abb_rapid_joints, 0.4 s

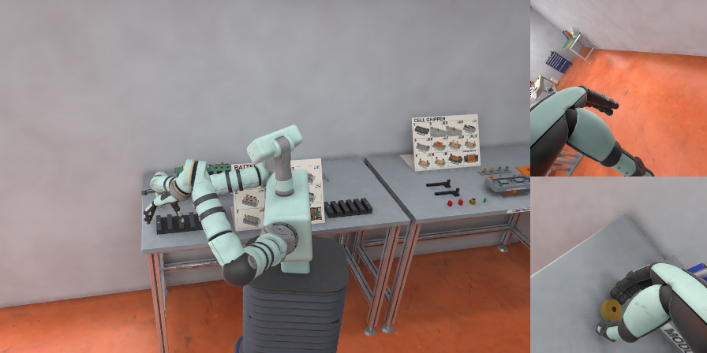R joints 96 -2 123 61 -110 -51 66, 618 -408 15, 0 0 -100, 22 -98 0, 33, tips 12 16 105, 20 63 105, 5 63 106. L joints 115 95 -54 110 145 -124 89, 399 301 456, 0 0 -100, -100 0 0, 81, tips 13 10 103, 18 -89 104, 3 -90 105. Torso joints 244. Base. Camera 88 1380 1287, 2 -85 -52, -100 -4 4
T_ROB_R: MoveAbsJ [95.9,-1.5,123.4,60.5,-109.8,-51.3,66.4], vmax, fine, tool0;
T_ROB_R: g_MoveTo 33.5;
T_ROB_R: Set_thumb [12.4,16.5,104.7];
T_ROB_R: Set_index [20.0,62.5,105.4];
T_ROB_R: Set_middle [5.0,62.5,105.6];
T_ROB_L: MoveAbsJ [114.8,94.6,-53.9,109.7,144.8,-124.0,88.6], vmax, fine, tool0;
T_ROB_L: g_MoveTo 80.6;
T_ROB_L: Set_thumb [12.7,10.3,103.3];
T_ROB_L: Set_index [17.8,-89.0,104.3];
T_ROB_L: Set_middle [3.4,-89.5,105.2];
Set_torso [244.2];
Set_base [0.0,0.0,0.0];

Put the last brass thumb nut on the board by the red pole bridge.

T_ROB_R: g_MoveTo 17.0;
T_ROB_R: Set_thumb [12.4,25.3,104.7];
T_ROB_R: Set_index [20.0,54.5,105.4];
T_ROB_R: Set_middle [5.0,53.1,105.5];
